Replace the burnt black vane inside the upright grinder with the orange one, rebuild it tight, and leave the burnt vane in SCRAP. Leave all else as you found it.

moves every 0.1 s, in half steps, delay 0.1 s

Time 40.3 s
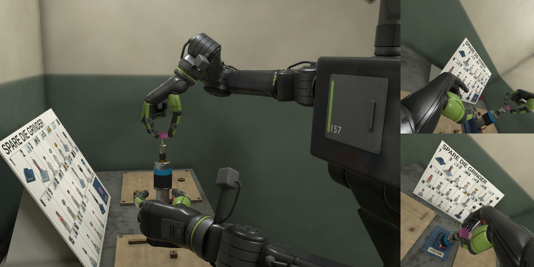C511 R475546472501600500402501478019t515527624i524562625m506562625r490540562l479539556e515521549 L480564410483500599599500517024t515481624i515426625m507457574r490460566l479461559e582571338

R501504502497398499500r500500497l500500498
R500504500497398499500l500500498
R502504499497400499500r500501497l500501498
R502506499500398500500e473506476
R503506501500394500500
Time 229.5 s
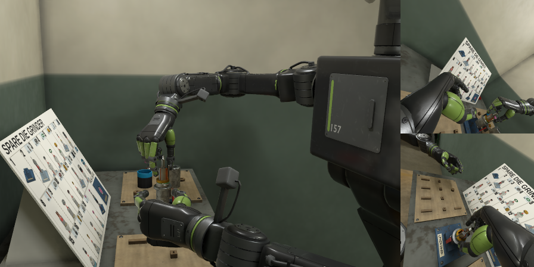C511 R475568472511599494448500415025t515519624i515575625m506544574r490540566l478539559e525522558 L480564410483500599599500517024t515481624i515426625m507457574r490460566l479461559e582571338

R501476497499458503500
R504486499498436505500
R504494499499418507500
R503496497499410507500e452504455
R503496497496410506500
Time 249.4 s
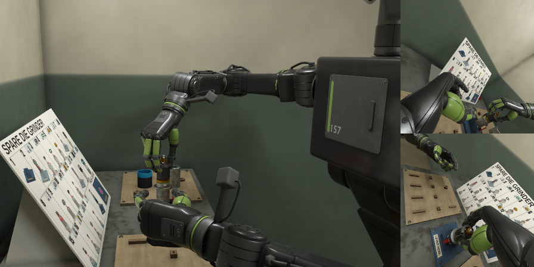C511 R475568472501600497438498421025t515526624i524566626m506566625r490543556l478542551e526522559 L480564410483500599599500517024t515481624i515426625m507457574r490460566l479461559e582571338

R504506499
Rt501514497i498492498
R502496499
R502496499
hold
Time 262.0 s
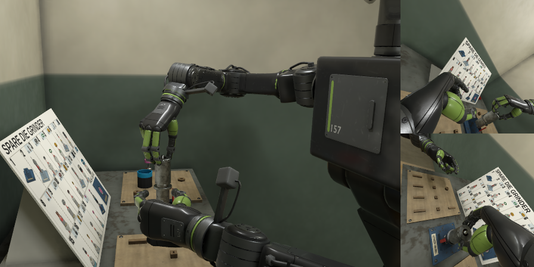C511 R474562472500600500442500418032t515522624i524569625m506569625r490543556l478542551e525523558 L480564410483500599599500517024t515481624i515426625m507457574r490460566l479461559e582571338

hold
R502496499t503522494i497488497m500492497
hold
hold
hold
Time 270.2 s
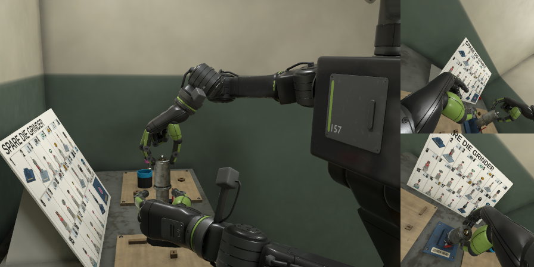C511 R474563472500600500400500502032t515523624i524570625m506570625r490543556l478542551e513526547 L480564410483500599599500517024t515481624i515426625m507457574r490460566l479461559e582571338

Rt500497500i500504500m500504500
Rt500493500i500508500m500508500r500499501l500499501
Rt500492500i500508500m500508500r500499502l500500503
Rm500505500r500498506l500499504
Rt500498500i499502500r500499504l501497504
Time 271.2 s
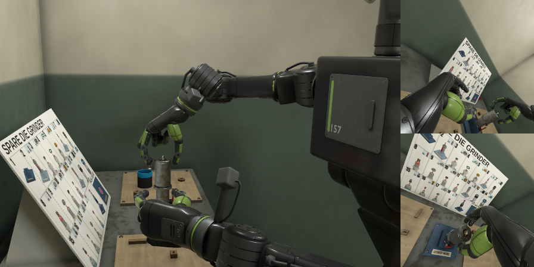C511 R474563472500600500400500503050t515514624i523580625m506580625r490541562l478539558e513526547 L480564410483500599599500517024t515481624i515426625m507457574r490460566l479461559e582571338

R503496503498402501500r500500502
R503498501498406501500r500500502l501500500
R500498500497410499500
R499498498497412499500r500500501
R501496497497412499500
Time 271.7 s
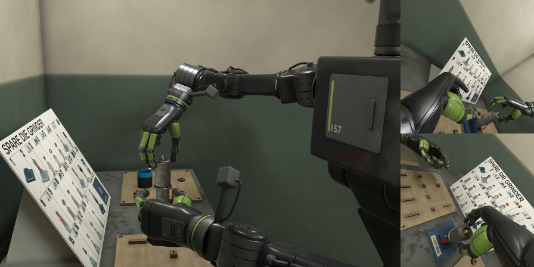C511 R475564473501600501434501425050t515514624i523580625m506580625r490541565l479539560e524524558 L480564410483500599599500517024t515481624i515426625m507457574r490460566l479461559e582571338

R502496499497410499500e475502480
R503498501498408501500
R502496499498400501500
R503498497497392499500
R503498497499390498500
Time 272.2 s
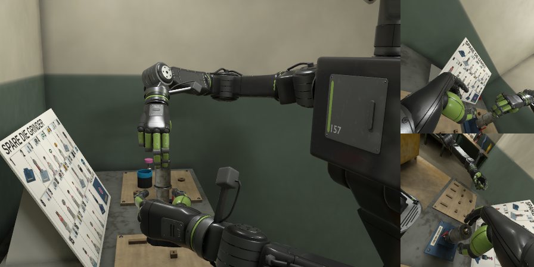C511 R474563473500600500516500401050t515514624i523580625m506580625r490540566l479539560e516526551 L480564410483500599599500517024t515481624i515426625m507457574r490460566l479461559e582571338

R504498499500398500500
R504498499500436500500
hold
hold
Rt500505500i500495500m500495500
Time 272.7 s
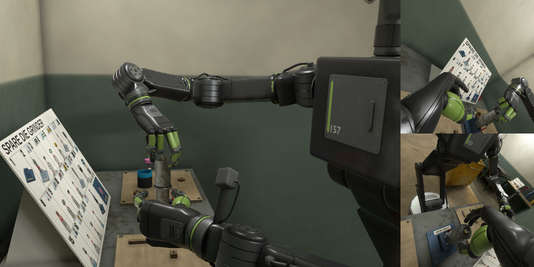C511 R474563472501600499576499435050t515514624i523580625m506580625r490540566l479539560e505529536 L480564410483500599599500517024t515481624i515426625m507457574r490460566l479461559e582571337

hold
Rt500505500i500495500m500495500
Rt500504500i500495500m500495500
R502496499t500504500i500495500m500495500
Rt500504500i500498500m500495500
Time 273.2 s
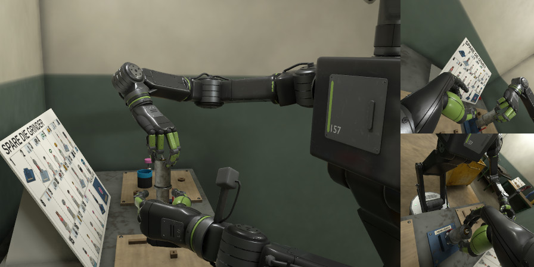C511 R474564472501600500576500435038t515520625i523574626m506573625r490540566l479539560e505529536 L480564410483500599599500517024t515481624i515426625m507457574r490460566l479461559e582571338

Rt500500499m500499500
Rt501508498i500495499m500497499r500500499l500500499
Rt501516496i499491498m500493497r500500497l500500497
Rt502522495i499489497m500490496
Rt502520495r500500497l501500497
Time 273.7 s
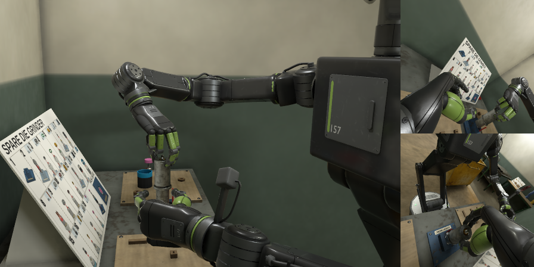C511 R474563472500600500576500435033t515523624i524571625m506571625r490540564l479539558e505529536 L480564410483500599599500517024t515481624i515426625m507457574r490460566l479461559e582571338

Rt502520495i499489498m499490497r500500497l501501498
Rl501501498
Rr500500497l500500498
R502498499501506502500
R502500499501546502500m500490497r500501497l500500498e523494536
R503500501501588502500
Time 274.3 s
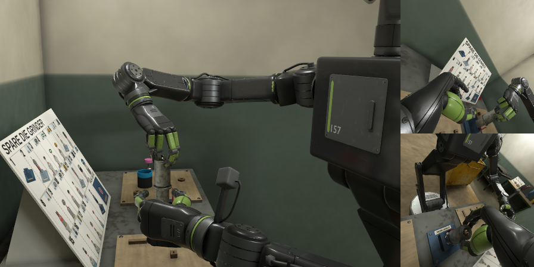C511 R474563472500600500574500433032t514523624i524571626m506570625r490540559l479540554e505529536 L480564410483500599599500517024t515481624i515426625m507457574r490460566l479461559e582571338

R503498503501608502500
R503500501500610500500t503520495i498489497r499501499l500501499
R503500501500602500500
R502498499501596502500
R502500499501592502500r500501499l500501499
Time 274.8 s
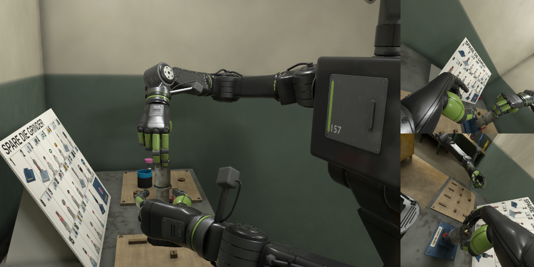C511 R475563472500600501492501400032t514523624i524571625m506570625r490542557l478541552e520526554 L480564410483500599599500517024t515481624i515426625m507457574r490460566l479461559e582571338

R502500499501590502500
R502498499501588502500e504490505
R502498499501590502500
R502500499500592500500
R501500497500598500500
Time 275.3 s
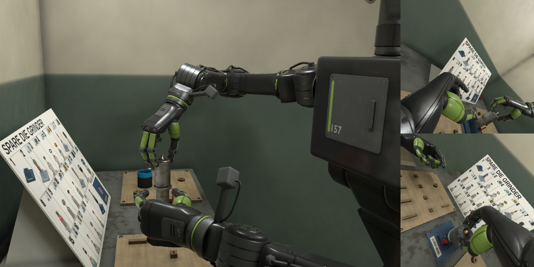C511 R475564473500600501419500441032t515523624i523570625m506569625r490543556l478542551e523523557 L480564410483500599599500517024t515481624i515426625m507457574r490460566l479461559e582571338

R501498497503604501500t502519496i499490498m500492498
R502498499503576501500t501508498i500496499m500496499
R502498499501532502500t500499500i500501500m500501500
Rt501498500i500503500m500503500
Rt501497500i500505500m500505500
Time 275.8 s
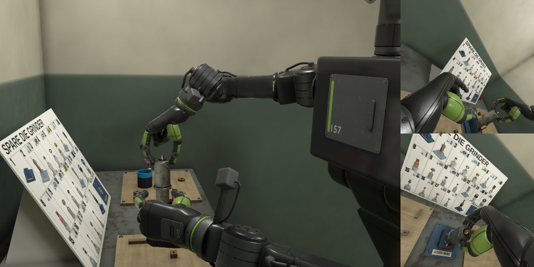C511 R474564472500600500400500508034t514521624i524571625m506570625r490543556l478542551e512526546 L480564410483500599599500517024t515481624i515426625m507457574r490460566l479461559e582571338

Rt501493500i500508500m500508500r500498502l500499501
Rt500492500i500506500m500507500r500498506l500500503
Rt500495500r500500505l500499504
Rt500499500r500500503l501497504
Rr500500502l501498505
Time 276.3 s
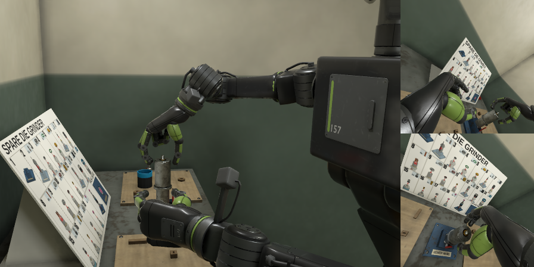C511 R474564472500600500400500508051t515513624i524579625m506579625r490541561l478541554e512526546 L480564410483500599599500517024t515481624i515426625m507457574r490460566l479461559e582571338

Rt500501500r500500502
Rr500500502
Rr500500502l500500501
R502498499500468500500r500500502
R502498499499422498500
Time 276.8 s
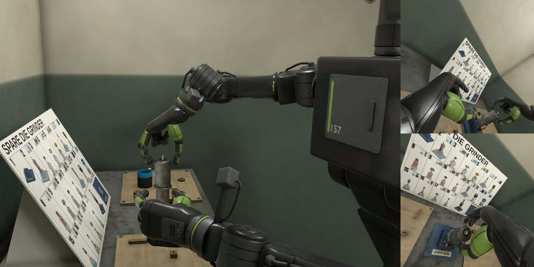C511 R474564472500600500400500504050t515514624i524579625m506579625r490541564l478539559e512526546 L480564410483500599599500517024t515481624i515426625m507457574r490460566l479461559e582571338

R503498501499402498500r500499501
R503496503498404501500r500499501
R503496501496408501500
R500498500498410501500
R499498498498412501500
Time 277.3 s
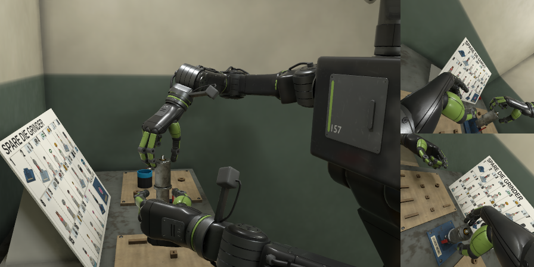C511 R475564473500600501432501426050t515514624i524579625m506579625r490540566l478539559e524524558 L480564410483500599599500517024t515481624i515426625m507457574r490460566l479461559e582571338

R501496497497412499500
R502496499497408499500
R502498499498404501500e456510460
R502498499500398500500
R504496499500392500500
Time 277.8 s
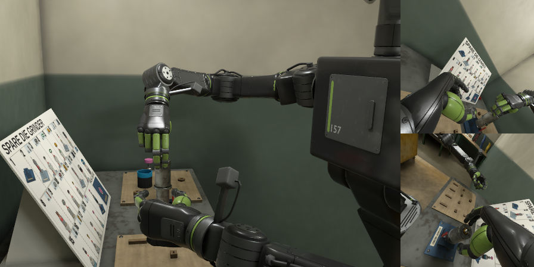C511 R474564473500600500514500401050t515514624i524579625m506579625r490540566l478539559e518526552 L480564410483500599599500517024t515481624i515426625m507457574r490460566l479461559e582571338

R504498499499390498500
R504498499500412500500
R504496499500454500500
hold
R503498501
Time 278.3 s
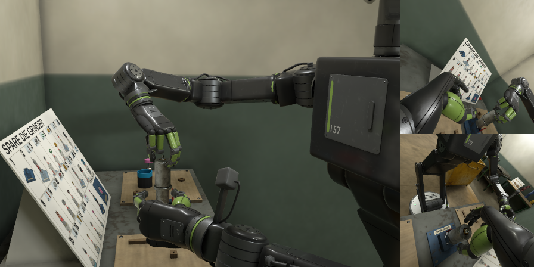C511 R474563472500600499576499435050t515514624i524579625m506579625r490540566l478539559e505529536 L480564410483500599599500517024t515481624i515426625m507457574r490460566l479461559e582571338

hold
hold
Rt500505500i500495500m500495500
hold
Rt500505500i500495500m500495500
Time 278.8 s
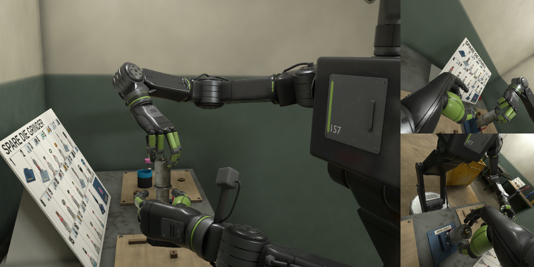C511 R474564472500600500576500435045t515516624i524577625m506577625r490540566l478539559e505529536 L480564410483500599599500517024t515481624i515426625m507457574r490460566l479461559e582571338

Rt500504500i500495500m500495500
Rt500504500i500495500m500495500
Rt500504500i500495500m500495500
Rt500504500i500501500m501500500
Rt501506499i499497499m500497499
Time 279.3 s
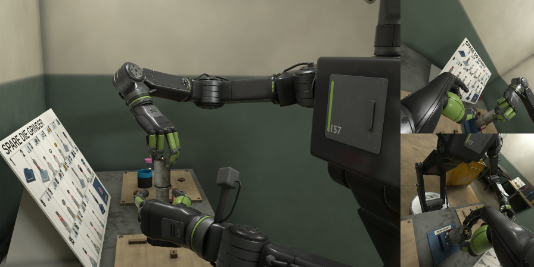C511 R474564472500600500576500435035t515521624i524571626m506571626r490540566l478539559e505529536 L480564410483500599599500517024t515481624i515426625m507457574r490460566l479461559e582571338

Rt501514497i499493498m500493497r500500497l501501498
Rt502520495i499488498m499488496
Ri499489498r500500497l501501497
Rt501520495i499488498m500488497r500500497
Rr500500497l500500498
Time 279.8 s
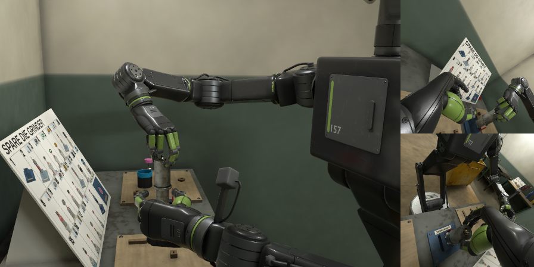C511 R474564472500600500576500435032t515523624i524570625m506571625r490540563l479540556e505529536 L480564410483500599599500517024t515481624i515426625m507457574r490460566l479461559e582571338

Rt501515497i499492499m500492498r500500497l500500498
R503498501501520502500t501514496r500500497l500500498
R503500501501564502500l500501498e533492551
R503500501501598502500t501516496i498492498r500501498l500501498
R503500501501610502500t502518496i498491498m500491497r500501498l500501498
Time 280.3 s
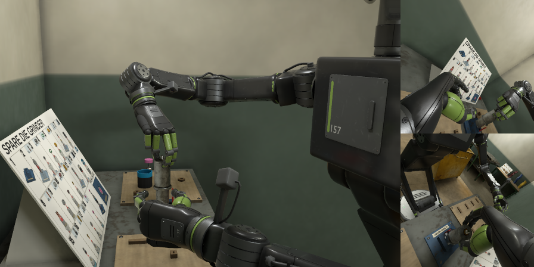C511 R474564472500600500551500414033t515522624i524570626m506570626r490540559l478541553e509528541 L480564410483500599599500517024t515481624i515426625m507457574r490460566l479461559e582571338

R501500502500608500500t502520495i498490497m500490496l500501498
R501500502500600500500t502521495m500489496r500501499
R502500499501594502500
R502500499501590502500r499501499
R502498499501588502500
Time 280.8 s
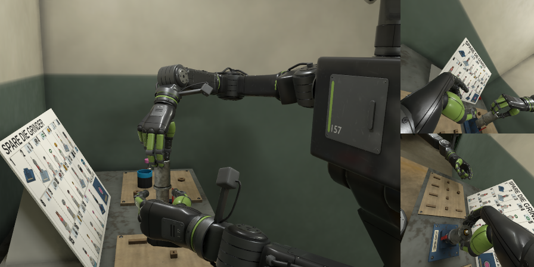C511 R474564472500600501459501409032t514522624i524569625m507570625r490541557l478542551e523525556 L480564410483500599599500517024t515481624i515426625m507457574r490460566l479461559e582571338

R502498499501590502500e498492501
R502500499500592500500t503521495i499490498r500501500
R502500499500594500500
R502500499503600501500
R502498499503596501500t502515497i499493499m499493498
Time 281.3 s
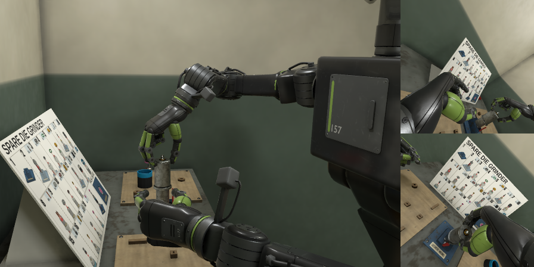C511 R475564472500600500404500472032t515522624i524569625m507570625r490542556l478542551e521524555 L480564410483500599599500517024t515481624i515426625m507457574r490460566l479461559e582571338

R502498499501560502500t500504499i500498499m500498499
Rt500499500i500501500m500501500
Rt500497500i500504500m500503500
Rt500496500i500506500m500506500r500499500
R502498499t500493500i499509500m500508500r500500503l500499501
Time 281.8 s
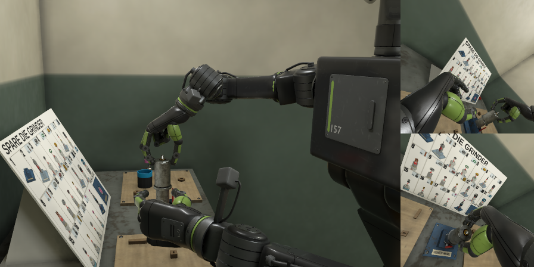C511 R475564472499600500400499508038t515519624i524572625m507572625r490542556l478542551e512527546 L480564410483500599599500517024t515481624i515426625m507457574r490460566l479461559e582571338

Rt501494500i499506500m500506500r500499504l501498505
Rt501497500l500498504
Ri500501500r500499506l501499506
Rt500501500r500499505
Rr500499504l501500504
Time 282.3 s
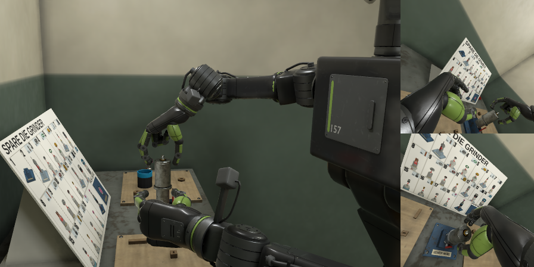C511 R474564472500600500400500508051t515514624i523579625m507579625r490541563l478539557e512527546 L480564410483500599599500517024t515481624i515426625m507457574r490460566l479461559e582571338

Rr500500502
R502498499500490500500r500500501
R502498499499450498500
R504498500499412498500
R503498503500402500500
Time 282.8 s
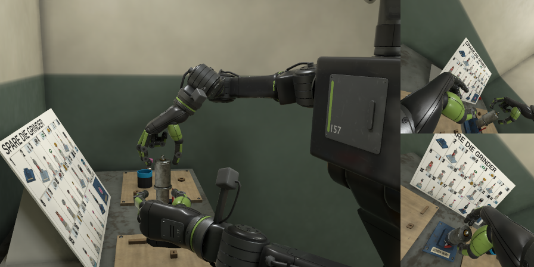C511 R474564472501600500402501482050t515514624i523579625m507580625r490540566l479540560e515526549 L480564410483500599599500517024t515481624i515426625m507457574r490460566l479461559e582571338

R501496502498406501500
R500496500497408499500
R501496497497410499500
R501496497496412500500
R502498499497412499500
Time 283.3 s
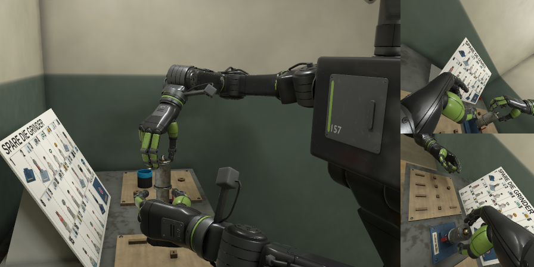C511 R475564472501600501452501412050t515514624i523579625m507580625r490540566l479540560e524524558 L480564410483500599599500517024t515481624i515426625m507457574r490460566l479461559e582571338

R503498501498408501500
R502498499498400501500e451514453
R502498499500394500500
R503496497500392500500
R503498497500394500500
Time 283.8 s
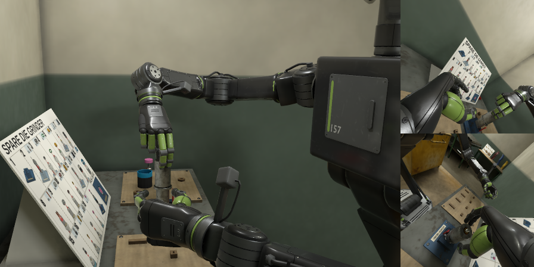C511 R474564473500600500542500409050t515514624i523579625m507580625r490540566l479540560e514528547 L480564410483500599599500517024t515481624i515426625m507457574r490460566l479461559e582571338

R504498499500426500500e459500441
hold
hold
Rt500504500i500497500m500497500
Rt500505500i500495500m500495500
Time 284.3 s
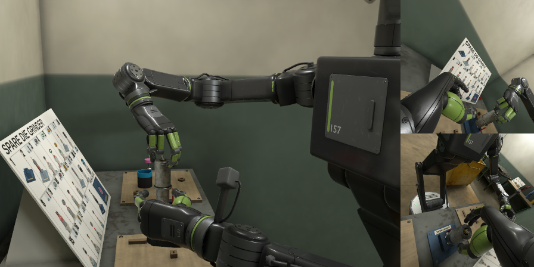C511 R475564472500600500576500434050t515514624i523579625m507579625r490540566l479540560e505529536 L480564410483500599599500517024t515481624i515426625m507457574r490460566l479461559e582571338

Rt500505500i500495500m500495500
R501498497500498500500t500504500i500495500m500495500
Rt500504500i500495500m500495500
Ri500495500m500495500
Rt500504500i500495500m500498500
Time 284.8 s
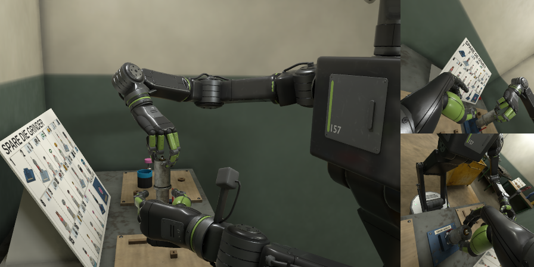C511 R474564472500600500576500435036t515521624i524572625m507572625r490540566l479540560e505529536 L480564410483500599599500517024t515481624i515426625m507457574r490460566l479461559e582571338

Rt500505499i500498499m500498499
Rt501514497i499495499m499494498r500500497l500500497
Rt502521495i499491498m499490497
Ri499490498r500500497
Rt501520495i499488497m500488496r500500497l501501498
Ri498487497l501501498
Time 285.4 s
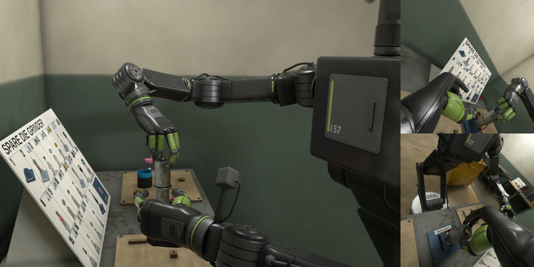C511 R474564472500600500576500435032t515524624i524571625m506571625r490540562l479540556e505529536 L480564410483500599599500517024t515481624i515426625m507457574r490460566l479461559e582571338

Ri498488497r500500497l501501498
R503498501500504500500r500500497l500500498
R503498501500538500500
R502498499503582501500r500501497l500500498
R503498501503604501500
R503498501501610502500
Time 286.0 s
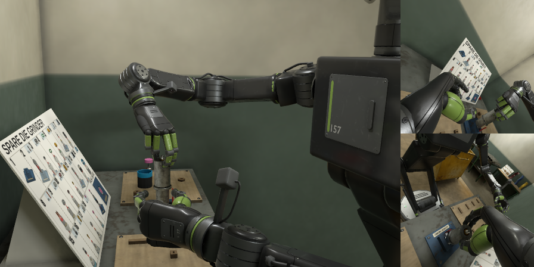C511 R474564472500600501553501415032t514524624i524570625m506570625r490541558l479540553e510529542 L480564410483500599599500517024t515481624i515426625m507457574r490460566l479461559e582571338

R503498501499606503500t503521495m500489497r500501499l500501499
R502498499499598503500e550476549
R502498499501592502500
R502498499500590500500t503521494r499501499l500500499
R502500499500590500500
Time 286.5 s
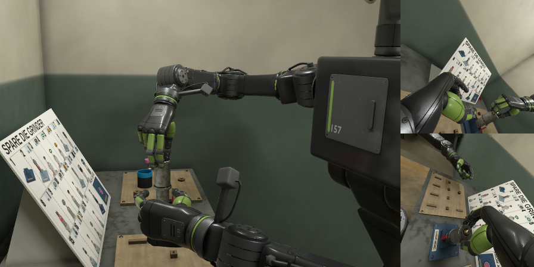C511 R475564472500600501461501408032t515523624i524570625m506570625r490542556l478542552e523524557 L480564410483500599599500517024t515481624i515426625m507457574r490460566l479461559e582571338

R502500499501590502500
R502498499501590502500
R502500499501596502500
R501500497503604501500
R501498497501584502500t501511498i499494499m500495499
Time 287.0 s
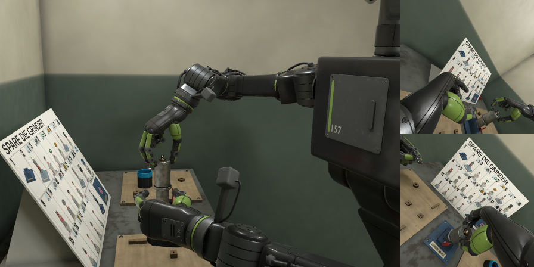C511 R475564472500600500404500470032t515523624i524570625m506570625r490542556l478541551e519525553 L480564410483500599599500517024t515481624i515426625m507457574r490460566l479461559e582571338

R502498499501540502500t500501500i500501500m500501500
R503498501502510499500t500498500i500502500m500502500
Rt501497500i500504500m500504500
Rt501492500i500509500m500508500r500499502l500499501
Rt500492500i500507500r500498506l501497503
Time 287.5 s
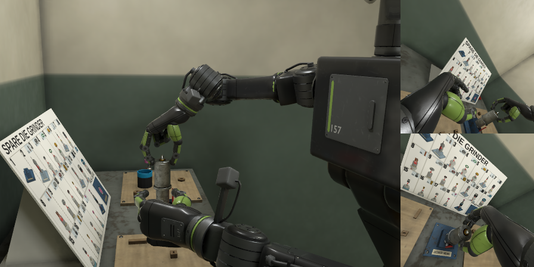C511 R475564472500600500400500508037t515520624i524573625m506572625r490542556l478541551e512528545 L480564410483500599599500517024t515481624i515426625m507457574r490460566l479461559e582571338

Rr500499505l501498505
Rt500499500
Rr500500502
Rr500500502l500500502
R502498499500476500500r500500502
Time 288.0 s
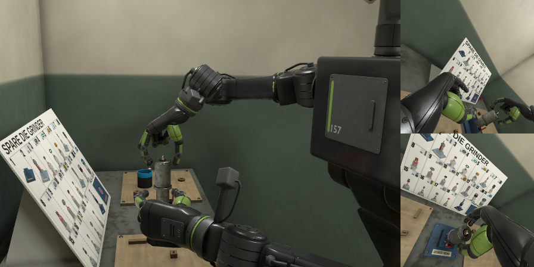C511 R474564472500600500400500508051t515514625i524579625m506579626r490541562l478539556e512528545 L480564410483500599599500517024t515481624i515426625m507457574r490460566l479461559e582571338

R502498499499430498500r500500502
R503498501499404498500r500500502l501500502
R503496503497402499500r500500502
R503496501496406500500
R502498499496410501500r500499501l500500501
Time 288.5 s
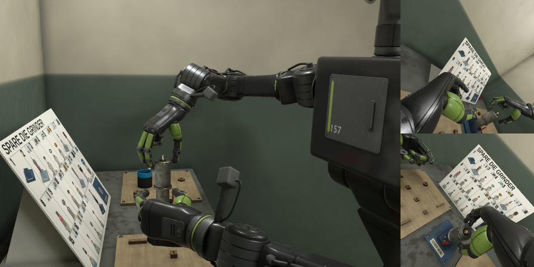C511 R475564473501600501419501441050t515514625i524579625m506579626r490541565l479539559e522525556 L480564410483500599599500517024t515481624i515426625m507457574r490460566l479461559e582571338

R499498498498412501500
R499496498497412499500
R501498497497410499500
R504498499498406501500e459510462
R504498499498400501500
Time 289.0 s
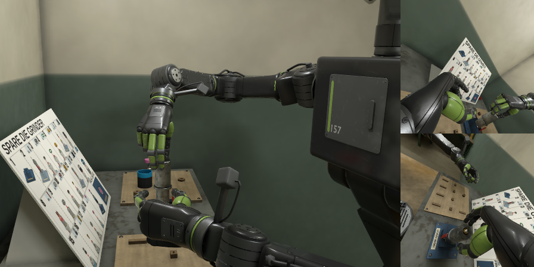C511 R474564472500600500491500400050t515514625i524579625m506579626r490540566l478539559e521527555 L480564410483500599599500517024t515481624i515426625m507457574r490460566l479461559e582571338

R502496499500394500500
R502498499500390500500
R504496499500402500500
R504496499500446500500
R504498499502484499500
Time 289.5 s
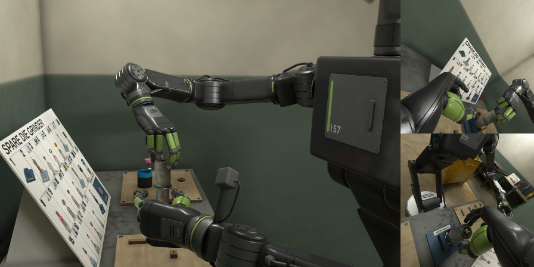C511 R474564472500600499574499433050t515514625i524579625m506580626r490540566l478539559e507530538 L480564410483500599599500517024t515481624i515426625m507457574r490460566l479461559e582571338

hold
R503498501
Rt500505500i500495500m500495500
hold
Rt500505500i500495500m500495500
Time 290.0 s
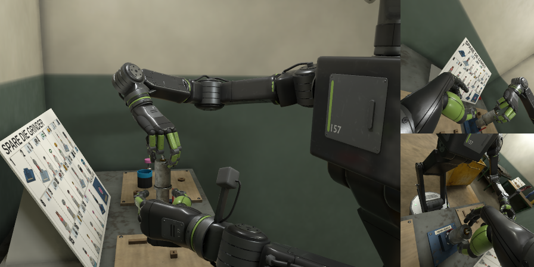C511 R474564472500600500576500435046t515516625i524577625m506577626r490540566l478539559e505530536 L480564410483500599599500517024t515481624i515426625m507457574r490460566l479461559e582571338

Rt500504500i500495500m500494500
Rt500504500i500495500m500494500
Rt500504500i499500500m500494500
Rt500505500i500502500m500499500
Rt500506499i499496500m500497499
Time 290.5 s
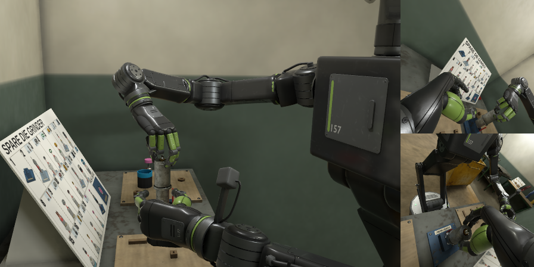C511 R474564472500600500576500435035t515521625i524573625m506571626r490540566l478539559e505530536 L480564410483500599599500517024t515481624i515426625m507457574r490460566l479461559e582571338

Rt501513497i499491499m500492497r500500497l501501498
Rt501514496m500490496
Rt501516496i499490498m500489497r500500497l501500497
Rr500500497l501500498
Rt501517496l500500498
Rr500500497l500500498
